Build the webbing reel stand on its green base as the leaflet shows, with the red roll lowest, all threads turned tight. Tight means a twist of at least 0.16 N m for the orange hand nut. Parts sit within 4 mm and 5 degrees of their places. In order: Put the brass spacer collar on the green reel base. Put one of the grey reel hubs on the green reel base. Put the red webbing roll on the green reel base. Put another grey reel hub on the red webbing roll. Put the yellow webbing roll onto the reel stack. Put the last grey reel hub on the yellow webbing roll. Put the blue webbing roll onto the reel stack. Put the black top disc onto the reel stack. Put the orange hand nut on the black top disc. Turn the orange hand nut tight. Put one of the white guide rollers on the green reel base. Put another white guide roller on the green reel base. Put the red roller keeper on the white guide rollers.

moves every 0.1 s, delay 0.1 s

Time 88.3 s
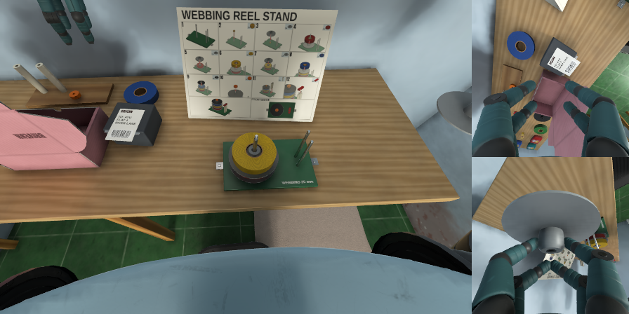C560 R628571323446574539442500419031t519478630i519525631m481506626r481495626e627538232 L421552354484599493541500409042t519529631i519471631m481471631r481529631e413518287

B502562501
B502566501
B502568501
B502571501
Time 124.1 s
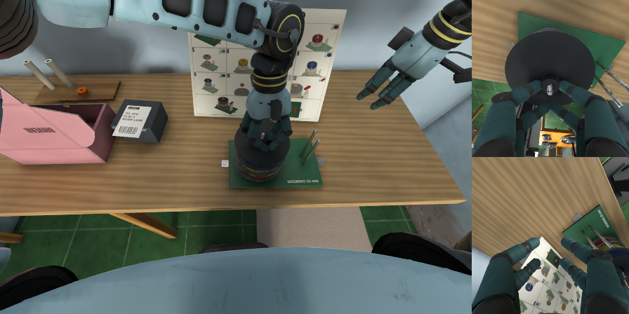C560 R580578335486598511435500424031t519477631i519523631m481523631r481476631e622553267 L517592312506597476597499523022t518519631i519480631m481492628r481508628e452511289

Lt500511500i500490500m500485502r500515502
Li500489500m500484503r500516503
Lt500505500i500490500m500486503r500514503
Li500493500m500491502
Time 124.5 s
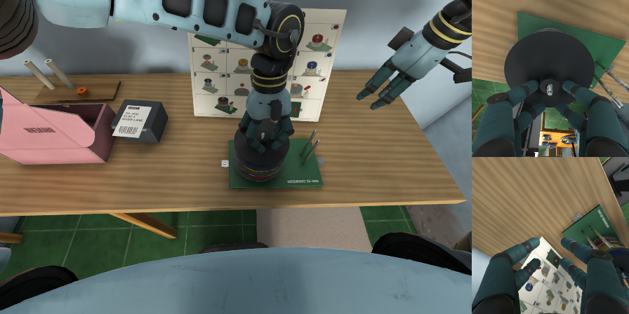C560 R580578335486598511435500424031t519477631i519523631m481523631r481476631e622553268 L517592313506597476597500523038t518527631i519473631m481482629r481518629e453511289

Lr500505501
Li500500499m500497500r500503500
Li500502500
Li500504500
Li500504500
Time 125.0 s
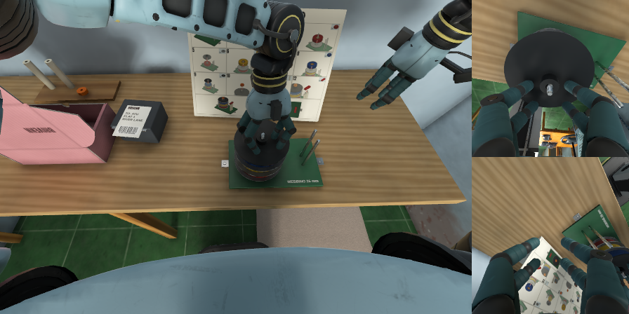C560 R580578335486598511435500424031t519477631i519523631m481523631r481476631e622553268 L517592312506597476597499523044t518528631i519468631m481473631r481527631e452511289

hold
Li500502500
hold
R499500499500499500500 L499498499
R498505499500495499500 L497488502501502500500
R497512498499490498500 L493477506502503501500t500499500
